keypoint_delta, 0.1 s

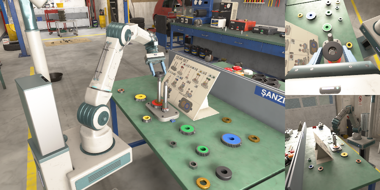R 88 407 1148, 24 71 -66, -94 -1 -34, 59. Base. Camera 644, -1 43 90, 100 2 0

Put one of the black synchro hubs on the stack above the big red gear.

R500512500489500496511500504
